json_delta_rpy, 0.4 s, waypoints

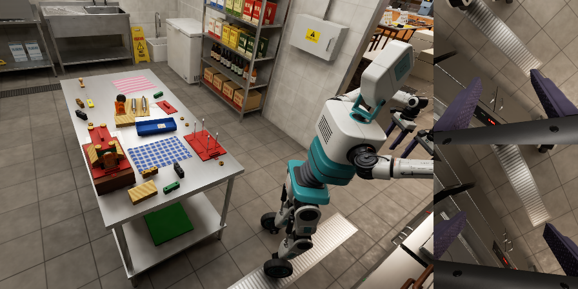R 380 -81 281, 0 0 -100, 0 100 0, 128. L 372 123 262, -1 0 -100, -1 100 0, 80. Base. Camera -582 -1009 1005, -1 77 -63, 99 9 10

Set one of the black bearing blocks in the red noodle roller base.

{"right": {"position": {"x": -0.3, "y": 0.2, "z": 0.1}, "rotation": {"roll": -0.1, "pitch": 0.0, "yaw": 0.0}}, "left": {"position": {"x": -0.2, "y": 0.0, "z": 0.1}, "rotation": {"roll": -0.1, "pitch": -0.1, "yaw": 0.0}}, "base": {"forward": 0.0, "left": 0.0, "turn_left": -14.8}}
